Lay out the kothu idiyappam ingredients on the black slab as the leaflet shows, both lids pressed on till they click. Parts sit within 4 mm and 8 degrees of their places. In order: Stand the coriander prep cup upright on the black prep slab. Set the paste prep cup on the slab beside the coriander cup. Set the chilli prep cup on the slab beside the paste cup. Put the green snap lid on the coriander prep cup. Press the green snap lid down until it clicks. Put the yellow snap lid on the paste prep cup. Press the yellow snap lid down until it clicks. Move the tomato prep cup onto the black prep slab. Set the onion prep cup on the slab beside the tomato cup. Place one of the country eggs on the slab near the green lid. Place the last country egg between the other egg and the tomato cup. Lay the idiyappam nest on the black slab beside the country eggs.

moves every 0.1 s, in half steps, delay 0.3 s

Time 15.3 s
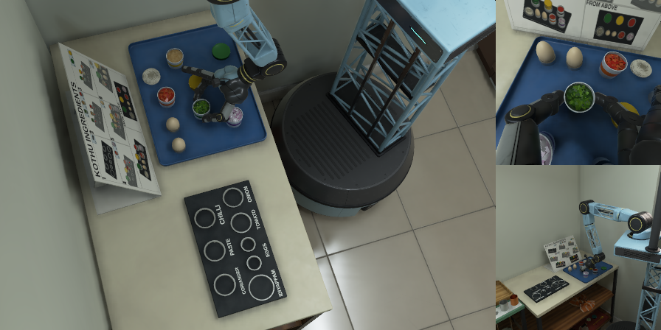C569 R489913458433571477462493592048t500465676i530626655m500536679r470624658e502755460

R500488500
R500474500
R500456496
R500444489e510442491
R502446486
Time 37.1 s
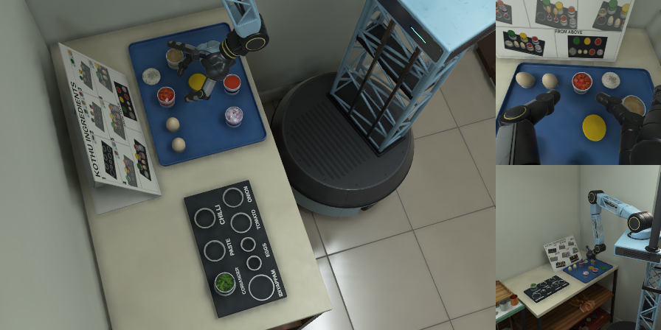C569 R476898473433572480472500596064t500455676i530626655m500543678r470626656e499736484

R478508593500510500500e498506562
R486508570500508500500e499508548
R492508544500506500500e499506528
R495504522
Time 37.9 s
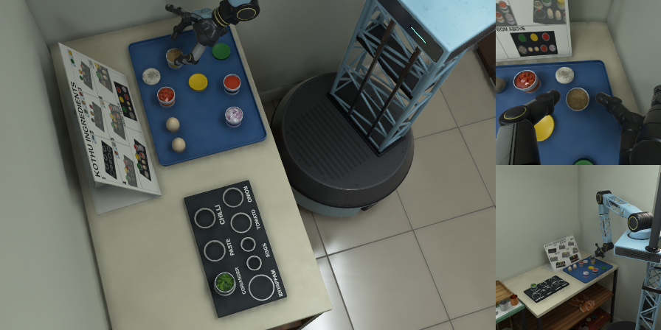C569 R469901503430571489484500599064t500455676i530626655m500543678r470626656e498738505

R497516501
R494534499
R492548499
R490552498
R494542500
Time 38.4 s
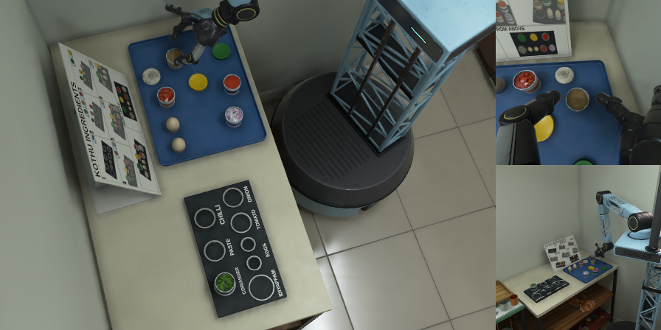C569 R469902503430571489484500599064t500455676i530626655m500543678r470626656e497739505

R498526499
R500510500
hold
R500500500
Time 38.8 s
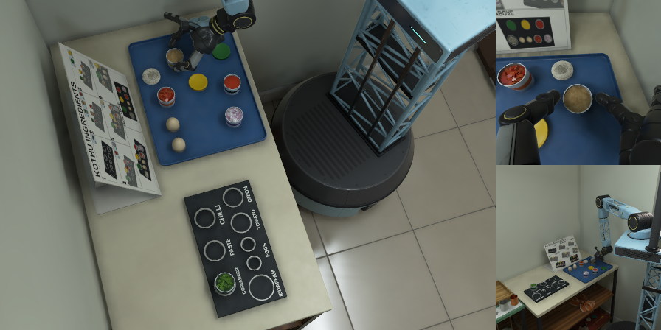C569 R467912503430571489484500599064t500455676i530626655m500543678r470626656e496749505

hold
Rt500509500m500494500
hold
Rt500509500m500494500
Rm500494500
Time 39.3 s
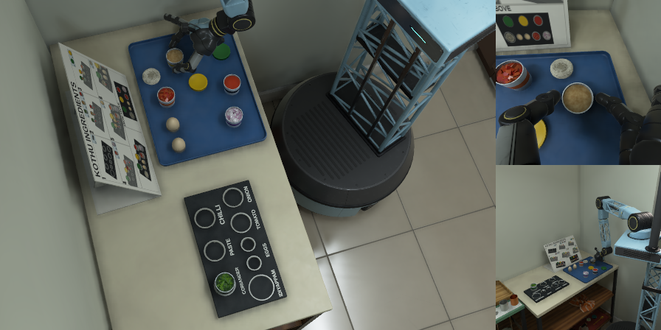C569 R467913503430571489484500599064t500455676i530626655m500542678r470626656e496750506

hold
Rt500503499m500495499
Rt500505499m500493499
Rt500506499m500492499
Rt500507498m500492498
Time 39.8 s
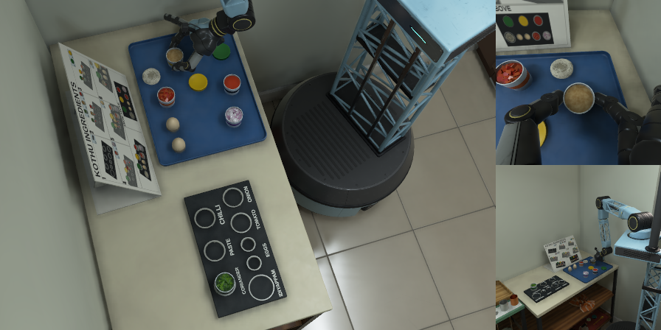C569 R467913503430571489484500599049t500463676i530626655m500536679r470626656e496750505

Rt500508498
Rt500509498
hold
hold
R502486501
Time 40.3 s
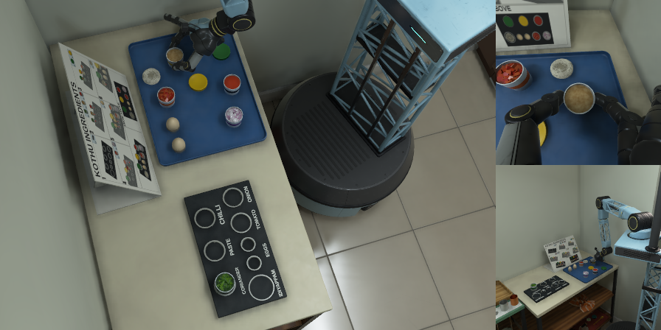C569 R467913503430571489484500599047t500465676i530626655m500536678r470626656e496750505

R501470498e503470493
R500450494e506452485
R503442488
R504448486
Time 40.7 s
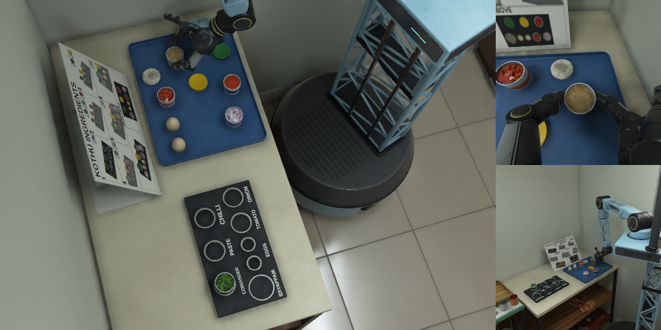C569 R467912503430571489484500599047t500466676i530626655m500537678r470626656e496750506

R503464488
R501482492
hold
hold
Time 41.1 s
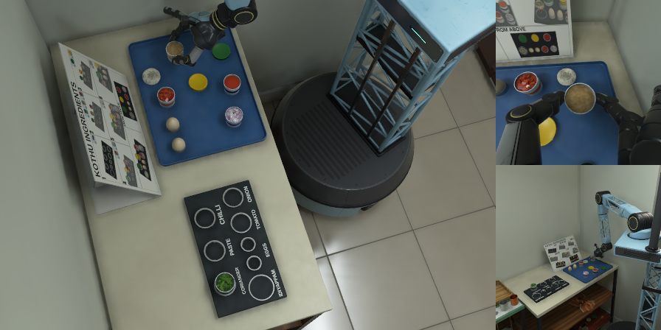C569 R468901501430571489484500599047t500466676i530626655m500537678r470626656e498739503

hold
R502488490
R505478474500498500500
R511474444500492500500
R516478420501488498500
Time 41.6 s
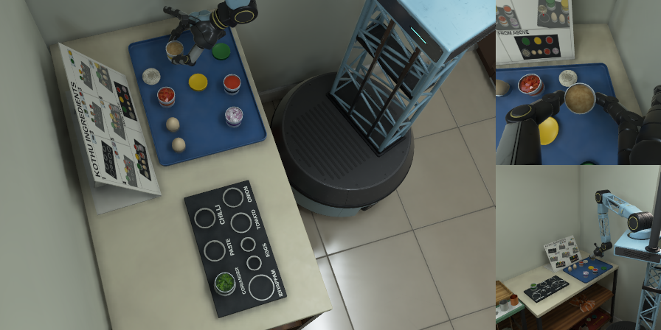C569 R468899500430571489484500599047t500466676i530626655m500537678r470626656e498736502

R522486403501486498500e507482427
R523490395501486498500e509488423
R525494391501486498500
R524496393501484498500
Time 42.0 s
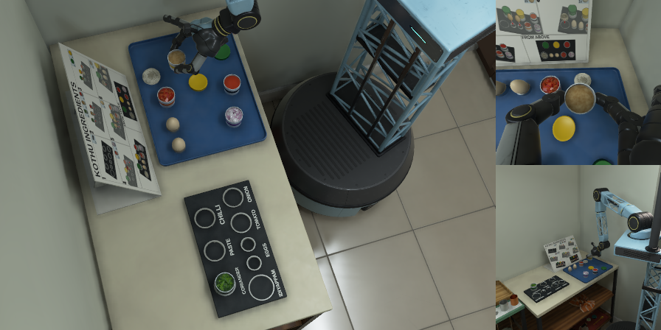C569 R470895487432572485478500598047t500466676i530626655m500537678r470626656e499732496

R524500393501484498500
R523502390501484498500
R523502390501484498500e517498425
R524502393500484500500
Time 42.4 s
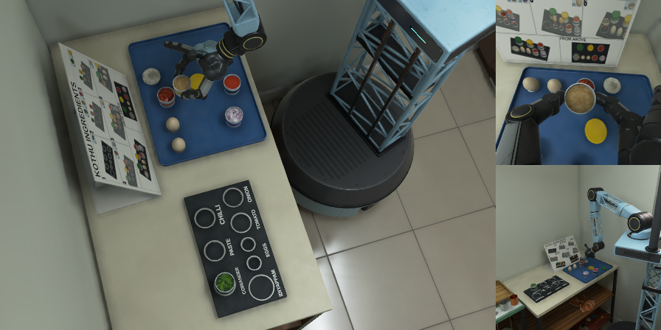C569 R475894464435572478468500595047t500466676i530626655m500537678r470626656e501730481

R524504393498484499500
R524506393498484499500
R523504395500486500500
R525504391500484500500e527502431
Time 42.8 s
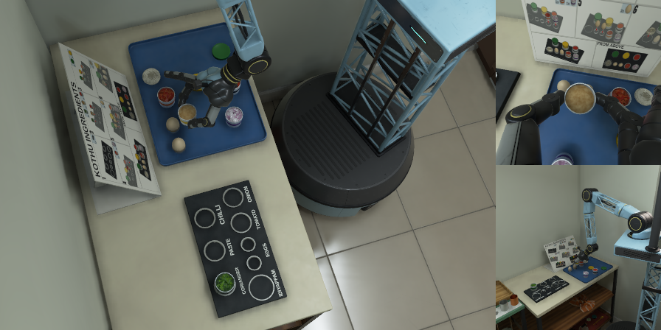C569 R480894441438573471457499590047t500466676i530626655m500537678r470626656e504730466

R524506391498484499500
R524508393498484499500
R523506395500484500500
R524508393500484500500
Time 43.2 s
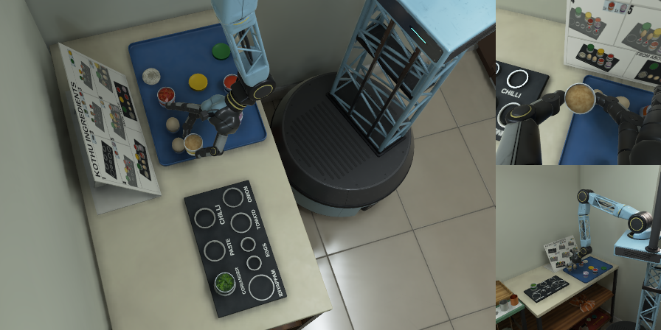C569 R485896418442573464447500585047t500466676i530626655m500537678r470626656e509731452

R524508391500486500500e529512441
R524510393498486499500e532512440
R523510395497484501500e530516445
R523510395499484502500
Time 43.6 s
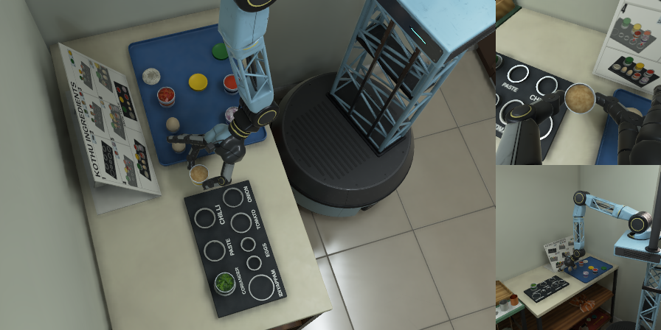C569 R490898395446573458438500578047t500466676i530626655m500537678r470626656e514733441

R524510393499484502500
R524512393499484502500
R523514399497486501500
R519514408497488501500
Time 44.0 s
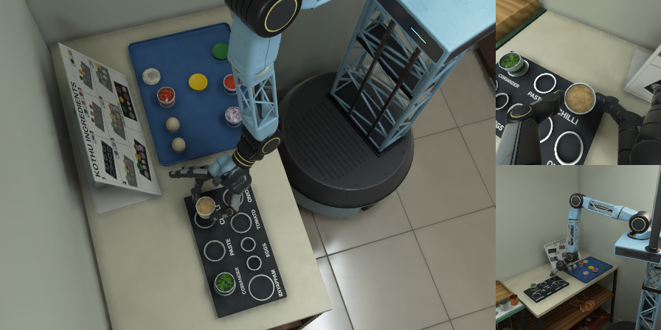C569 R495900372451572451430500571047t500466676i530626655m500537678r470626656e521736428

R515514433499490502500
R510510456499492502500
R505504478
hold
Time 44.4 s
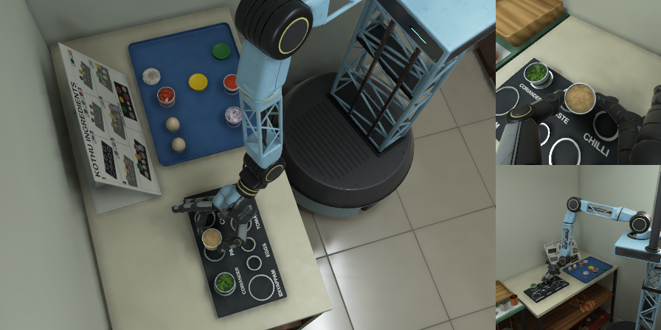C569 R500903352455571446423500564047t500466676i530626655m500537678r470626656e526742420

hold
hold
hold
R502510505
R505520509
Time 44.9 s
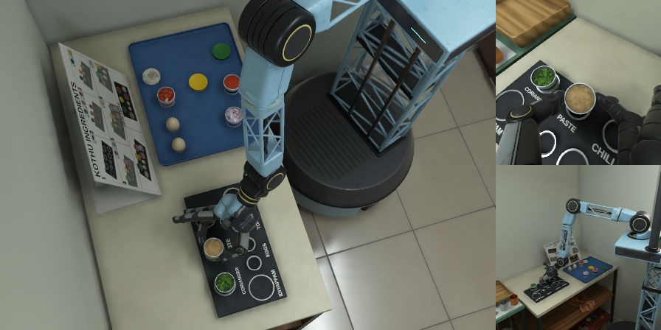C569 R501904347456571445422500562047t500466676i530626655m500537678r470626656e528744417

R506524507e503518493
R501520503
R500518500
R499518502
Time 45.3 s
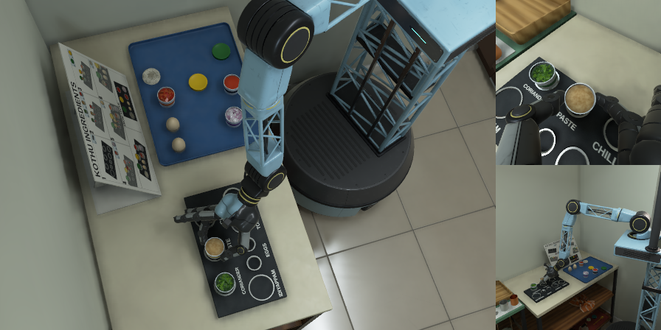C569 R501907349456571445422500562047t500466676i530626655m500537678r470626656e527746417

R500510500
hold
R502502501501500498500
hold
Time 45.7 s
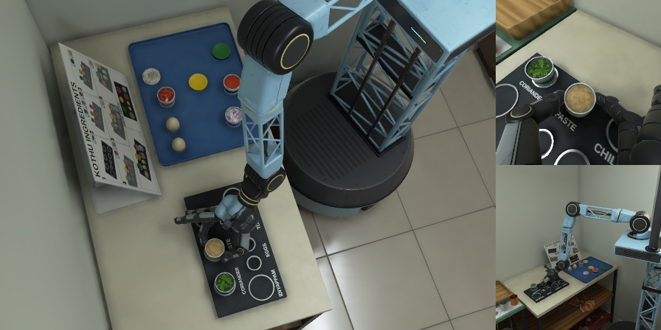C569 R501911349456571444422500562047t500466676i530626655m500536678r470626656e528750416

hold
Rt500491500m500505500
Rm500506500
Rt500490500m500506500
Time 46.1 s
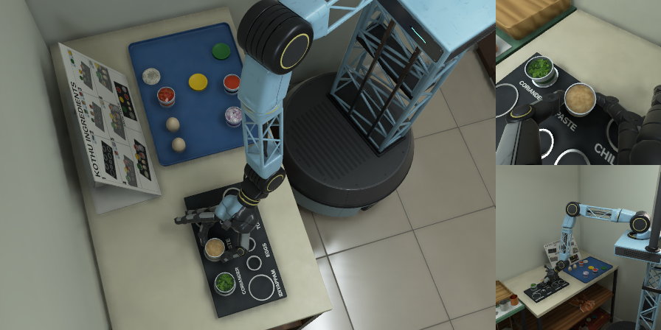C569 R501911349456571445422500562047t500467675i530626655m500537678r470626656e528750416

Rt500490500
Rt500495500m500501500
hold
hold
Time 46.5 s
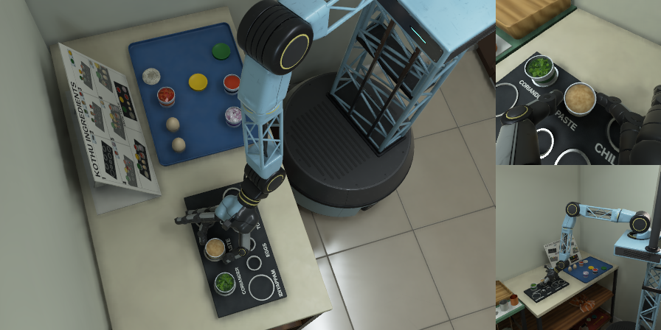C569 R502911349457571445422500562060t500459675i530626655m500542678r470626656e528750416

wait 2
R497484503
R495468507
R497452523500504500500
R504450543501510498500
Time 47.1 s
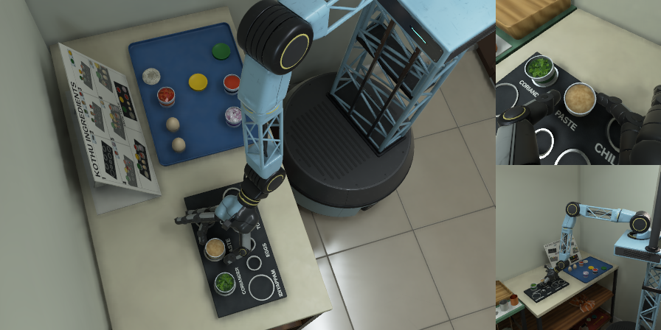C569 R502911349457571445422500562064t500455675i530626655m500543678r470626656e528750416

R507458570502516496500
R510476593504520495500
R512488605504522495500e491472522
R512492605502524494500e488480523
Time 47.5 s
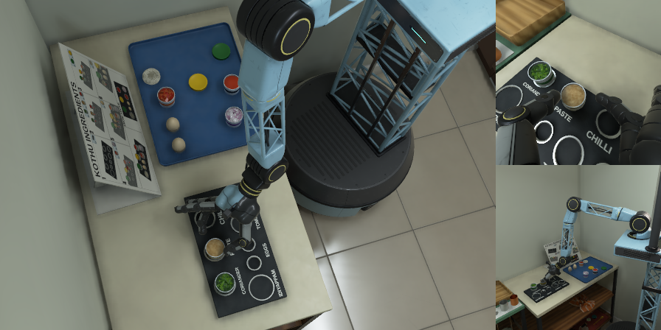C569 R501901355455572447425501566064t500455675i530626655m500543678r470626656e527741419

R513496608502524496500e485486524
R511496607503524497500
R511498607503524497500
R512498605503524497500
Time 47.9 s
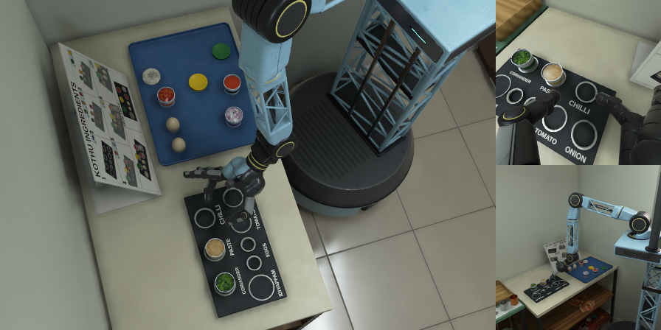C569 R504898377450574456436502577064t500455675i530626655m500543678r470626656e525734424

R513500608503524499500
R511500607503524499500
R511500607503524499500
R512500605503524499500e479508528
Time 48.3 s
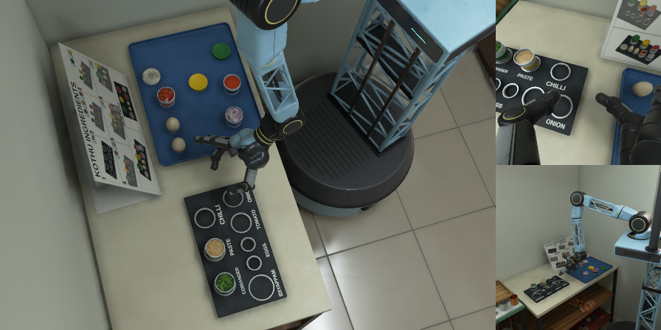C569 R506898400444576467450502587064t500455675i530626655m500543678r470626656e520732430

R512502605502524501500e480516526
R512502605502524501500
R511502607501524503500
R511502607501524503500
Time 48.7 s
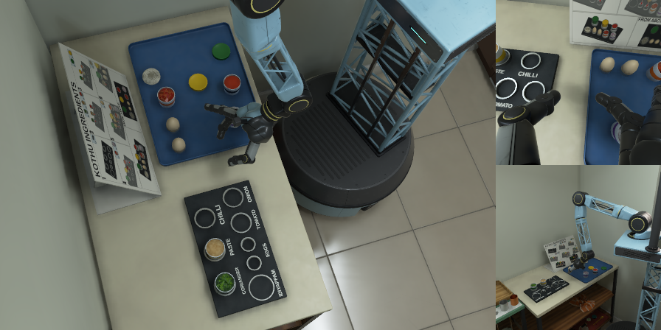C569 R509897422440577478466501594064t500455675i530626655m500543678r470626656e516734437

R514504606501524503500
R512502605501524503500
R511504607501524503500e475530544
R510506604500524504500
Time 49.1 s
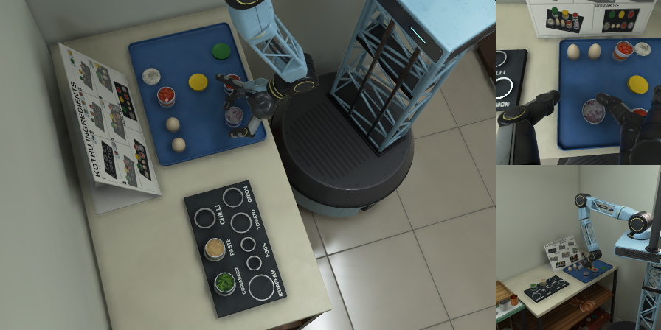C569 R511898445437576489482500598064t500455675i530626655m500543678r470626656e510738446

R511508598500522504500
R511510592500520504500
R508508569501516503500
R505508544501510503500
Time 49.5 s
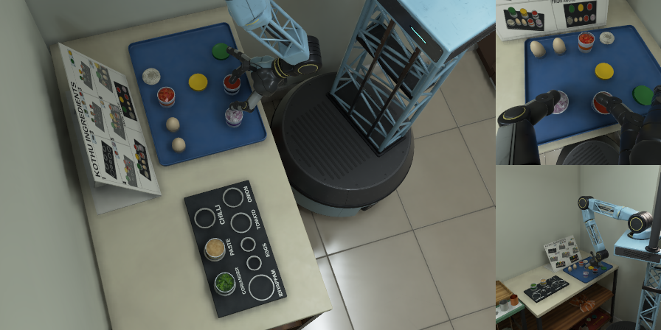C569 R513899467434575500499500600064t500455675i530626655m500543678r470626656e504745456

R502506520
R501504507500502500500
hold
hold
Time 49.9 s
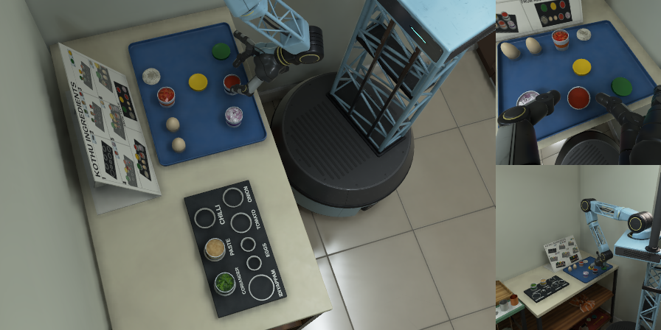C569 R515900480433574506509500600064t500455675i530626655m500543678r470626656e500751465

hold
R496516500
R491534501
R490548502
R489552500e499550493
